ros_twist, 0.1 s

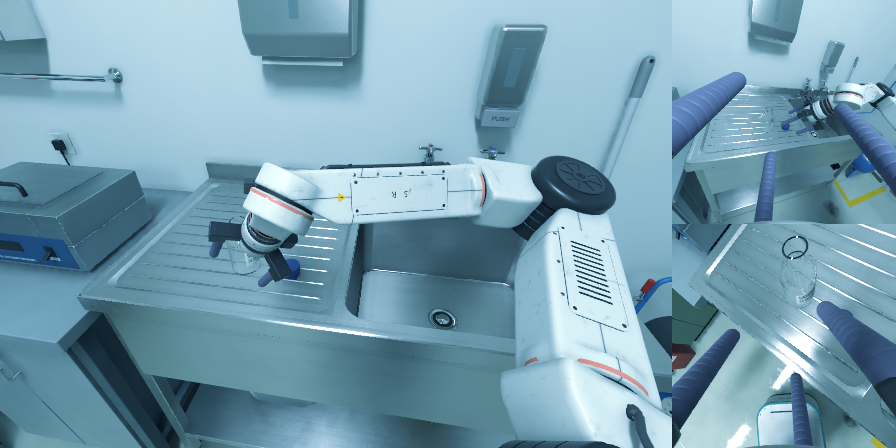R 601 -188 421, 64 6 -77, 47 -82 32, 103. L 542 108 647, 43 -90 -7, -81 -42 41, 116. Camera 126 -51 805, 67 -49 -56, -59 -81 0

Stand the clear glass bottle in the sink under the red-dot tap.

right_twist: {linear: {x: 0.213, y: -0.087, z: 0.003}, angular: {x: 0.00, y: -0.05, z: -0.18}}
right_gripper: {position: 0.103}
left_twist: {linear: {x: 0.000, y: 0.000, z: 0.000}, angular: {x: 0.00, y: 0.00, z: 0.00}}
left_gripper: {position: 0.116}
